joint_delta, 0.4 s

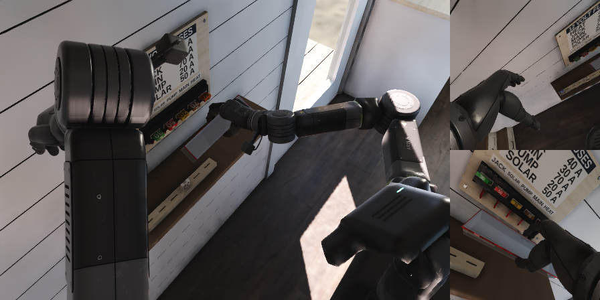R joints 97 67 -92 117 27 -54 73, 585 -286 118, 52 -1 -86, 86 0 52, 45, tips 15 16 124, 24 76 126, 7 76 125, -10 41 57, -22 42 51. L joints 156 23 -99 61 -71 101 -142, 454 149 505, 0 0 -100, -100 0 0, 96, tips 15 12 123, 21 -106 124, 4 -106 125, -13 -107 122, -28 -104 102. Torso joints 237. Base. Camera 127 289 906, 38 -51 -77, -79 -61 1

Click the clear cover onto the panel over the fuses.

R426479530586211417664485t503532491i498484497m499484495r500501499l500500500 L500501500501500499501500 B500500500
